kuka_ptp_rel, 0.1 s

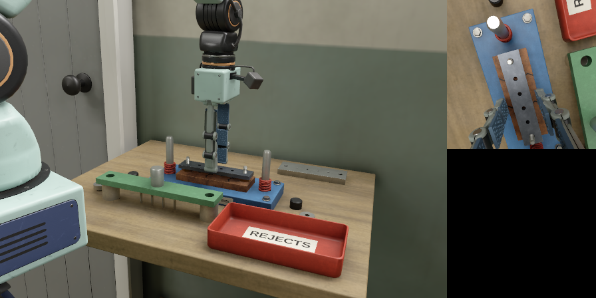R joints 7 27 8 116 -7 38 77, 464 -1 79, 0 -1 -100, -95 -31 0, 46. Torso joints 383. Base. Camera -134 -499 355, 74 59 -31, 63 -77 3

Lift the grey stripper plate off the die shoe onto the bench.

PTP_REL {A1 -0.01, A2 0.24, A3 -0.05, A4 -0.02, A5 -0.04, A6 -0.22, A7 -0.01}
